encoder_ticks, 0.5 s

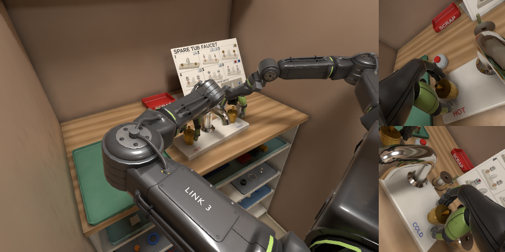R joints 116 63 -115 107 87 -52 23, 512 -270 64, -1 -1 -100, 93 38 -1, 54, tips 15 12 124, 24 81 125, 6 82 125, -10 40 65, -22 39 59. L joints 102 11 -96 89 65 -79 81, 537 -40 70, 0 0 -100, -100 2 0, 54, tips 15 -12 125, 24 -82 126, 7 -82 125, -10 -40 65, -21 -39 59. Torso joints 308. Base. Camera 111 354 505, 60 -56 -57, -69 -72 -1
3373,2769,743,3261,3038,1458,2312,54,15,12,124,24,81,125,6,82,125,-10,40,65,-22,39,59,3212,2172,953,3065,2793,1150,2974,54,15,-12,125,24,-82,126,7,-82,125,-10,-40,65,-21,-39,59,308,0,0,2048

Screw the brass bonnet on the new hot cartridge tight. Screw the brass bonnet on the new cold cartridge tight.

3156,2714,998,3007,3412,1261,1500,54,15,12,124,24,81,125,6,82,125,-10,40,66,-22,39,59,3203,1987,949,2827,2856,847,3370,54,15,-12,125,24,-82,126,7,-82,125,-10,-40,66,-21,-39,60,308,0,0,2048
